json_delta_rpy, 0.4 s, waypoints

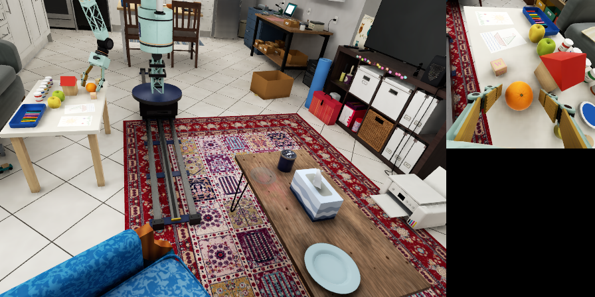R 514 535 46, 36 44 -82, 86 -50 12, 107. Base. Camera 162 2594 887, -28 -78 -56, -96 27 12

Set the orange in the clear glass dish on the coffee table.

{"arm": {"position": {"x": -0.3, "y": -0.2, "z": 0.3}, "grip": 0.40}}
